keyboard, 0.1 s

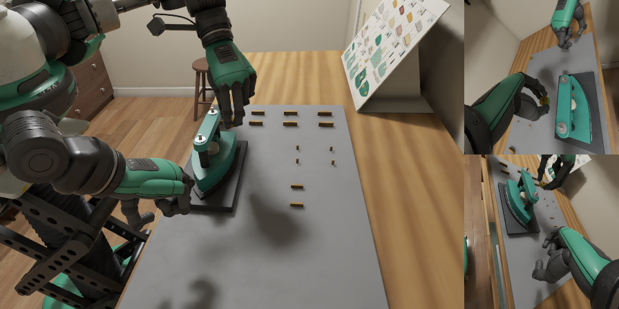R -134 350 320, 0 100 0, 79 0 61, 17, tips 17 24 106, 17 70 108, 6 44 74, -10 40 66, -22 39 60. L -34 300 521, 1 100 0, -37 1 93, 17, tips 15 -31 124, 24 -63 125, 7 -64 125, -10 -41 57, -22 -41 51. Base. Camera 442, -5 60 80, 100 9 0

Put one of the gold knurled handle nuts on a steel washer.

L> a9 r8 w14 x15
